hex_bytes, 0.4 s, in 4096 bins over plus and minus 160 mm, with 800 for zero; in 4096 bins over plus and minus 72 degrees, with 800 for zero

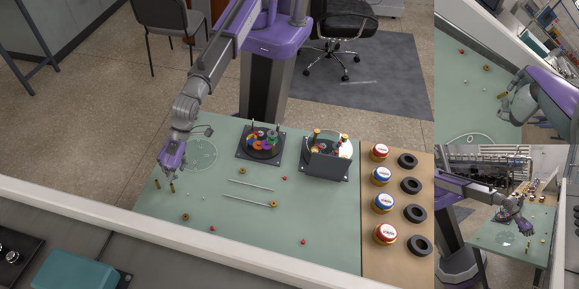R -155 773 510, 0 100 2, -48 2 -88, 5, tips 17 30 104, 18 65 105, 6 36 86, -8 31 78, -18 32 70. Base. Camera 852, -3 77 63, 100 4 0

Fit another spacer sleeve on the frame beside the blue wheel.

7539138DF8007FF77CF2E800800800800800800800800800800800800800800800800800800
